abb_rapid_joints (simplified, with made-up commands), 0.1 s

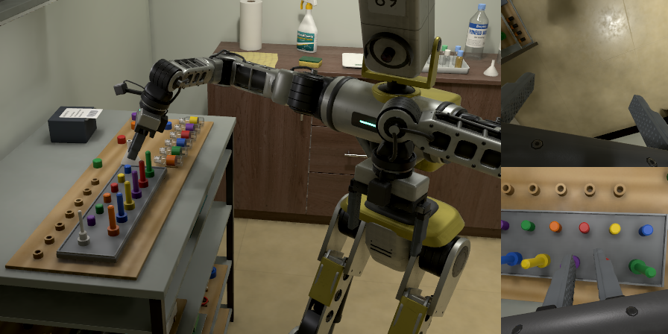R joints 109 97 -96 117 -108 90 58, 373 -499 1002, 32 -28 -90, -65 -76 0, 22. L joints 110 49 -86 116 110 -101 70, 362 178 1061, 0 0 -100, 0 100 0, 110. Torso joints 381. Base. Camera 1146 574 1607, -67 -60 -45, -67 74 1
T_ROB_R: MoveAbsJ [109.1,96.9,-96.4,116.7,-108.2,89.5,58.4], v10, fine, tool0;
T_ROB_R: g_MoveTo 22.4;
T_ROB_L: MoveAbsJ [109.6,49.3,-85.7,116.3,110.3,-101.2,69.5], v10, fine, tool0;
T_ROB_L: g_MoveTo 110.0;
Set_torso [381.3];
Set_base [0.0,0.0,0.0];

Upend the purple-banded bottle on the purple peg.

T_ROB_R: MoveAbsJ [109.1,97.0,-96.3,116.6,-108.2,89.4,58.2], v400, fine, tool0;
T_ROB_L: MoveAbsJ [109.6,49.3,-85.7,116.4,110.3,-101.2,69.6], v200, fine, tool0;
Set_base [0.0,0.0,-5.8];
